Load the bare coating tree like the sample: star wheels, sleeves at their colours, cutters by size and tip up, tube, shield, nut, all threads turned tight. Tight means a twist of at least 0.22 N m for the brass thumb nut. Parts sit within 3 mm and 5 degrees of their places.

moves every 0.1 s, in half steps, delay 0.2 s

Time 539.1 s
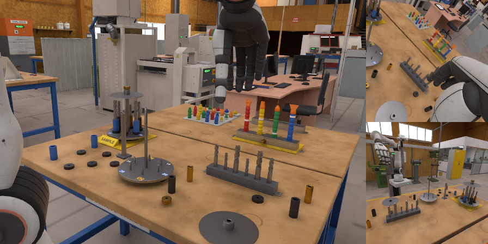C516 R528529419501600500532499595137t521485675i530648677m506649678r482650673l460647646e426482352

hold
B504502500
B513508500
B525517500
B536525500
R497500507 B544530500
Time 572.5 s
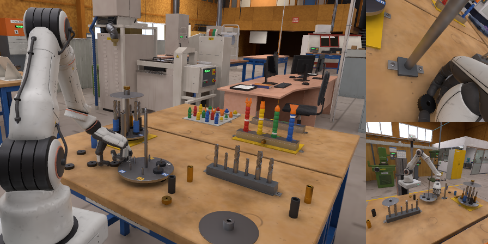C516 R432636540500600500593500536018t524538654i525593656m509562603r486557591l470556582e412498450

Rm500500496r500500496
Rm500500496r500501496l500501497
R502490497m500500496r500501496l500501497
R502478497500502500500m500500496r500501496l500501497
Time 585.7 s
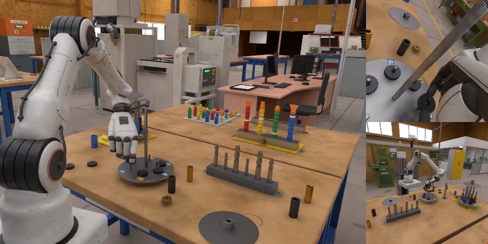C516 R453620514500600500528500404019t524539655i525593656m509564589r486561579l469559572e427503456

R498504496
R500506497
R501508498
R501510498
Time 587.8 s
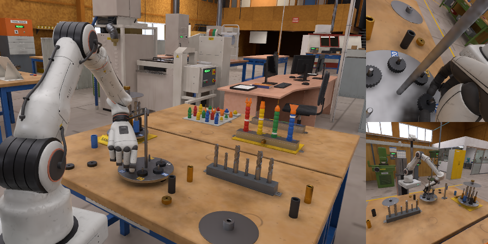C516 R453629514500600500528500404019t524539654i525593656m509564589r486561579l469559572e427506459

R501492498i500501500
R500478497t499498500i500501500
R498462496t500498500i500502500
R490458500500502500500t499496500i499504500m500499503r500499502l500499502
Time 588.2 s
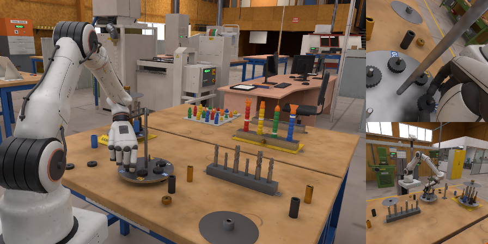C516 R453629514500600500528500404020t524538655i525594657m509564589r486561579l469559572e427506459

R476462504500504500500t500496500i499505500m500499508
R446464510498508499500m500499508r500497508l501497507
R415462517498510499500m500500509r500498506l501499504
R392464526500510500500m500499508r500496506l501498508
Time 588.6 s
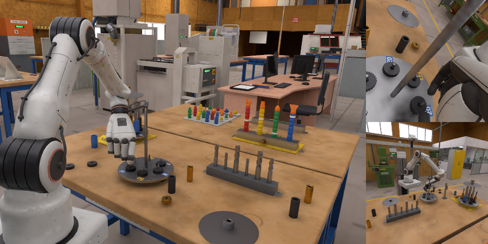C516 R450620514500600500527500404026t523534654i524599657m509563592r486560581l469558574e426503456

R384476530500508500500m500499507r500498505l501499506
R380498535500508500500l501498504
R383518537500508503500r500500503l501500502
R388538538500508503500r500501502
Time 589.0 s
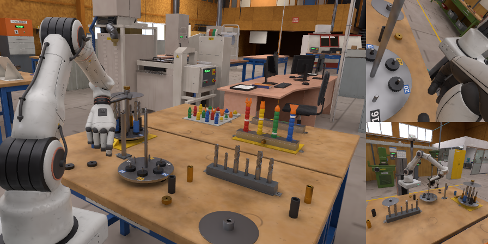C516 R429613520501600500520500402027t524533655i523600657m509562604r486556589l469556582e418504458

R390552532502512501500r500501502
R394558523503522502500
R402558517505528504500
R426548510502526504500
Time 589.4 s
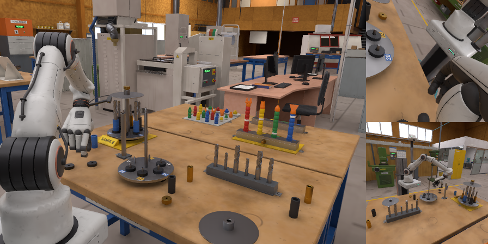C516 R404621528502600499513498401027t524533655i523600657m509562605r486556593l470555584e408515467

R453534504502518504500
R477518500
hold
R501498498
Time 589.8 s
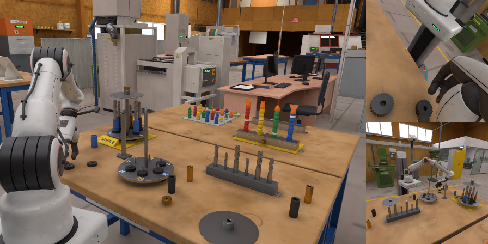C516 R387631530502600498495499400027t523533655i523600657m509562605r486557593l470556584e403524473

hold
R501500498502502501500t500499500i500501500
R501502498
R501506498
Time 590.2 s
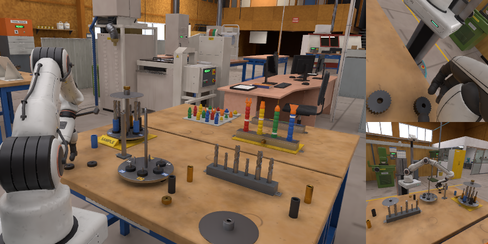C516 R386632531501600499494499400027t523533655i523600657m509562605r486557593l470556584e402524473

R501508498
R501508498
R501508498
R501508498
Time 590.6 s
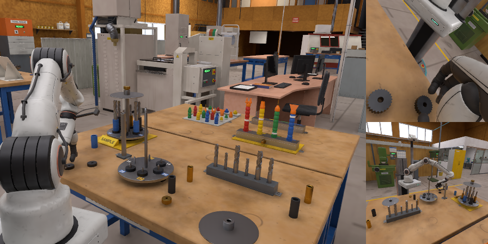C516 R386633531500600500493500400029t523532655i523601657m509562605r486557593l470556584e403524473

R501508498
R501508498
R501508498
R500506497
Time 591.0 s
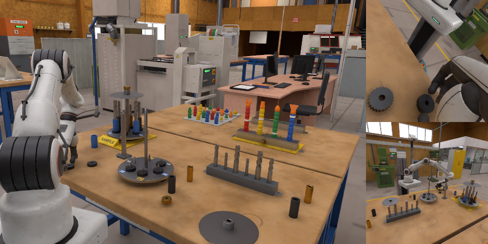C516 R386636531500600500493500400029t523532655i523601657m509562605r486557593l470556584e402525474

R501498498
R501496498
hold
hold
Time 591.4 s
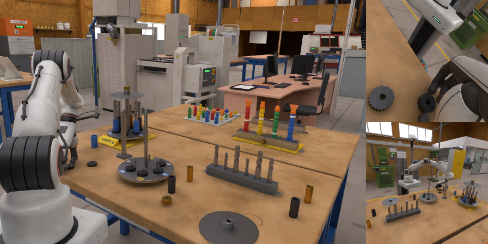C516 R386636531500600500493500400028t523532654i524601656m509562605r486557593l470556584e402526474

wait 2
Rt501506500i500496500
Rt501507500i501495500
Ri501495500
Rt500503500i500495500
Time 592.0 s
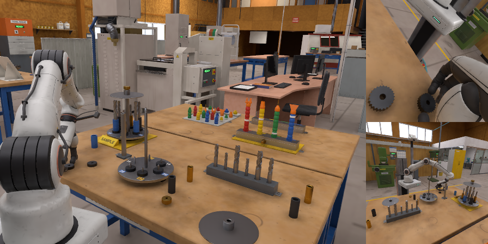C516 R386636531500600500493500400025t524535655i524599656m509562605r486557593l470556584e402526474

Rt500501499i500497499
Rt500505498i501494497m500500496r500501497l500500497
Rt501509497i502490496r500500496l501500496
Rt500510497m500500495r500500496
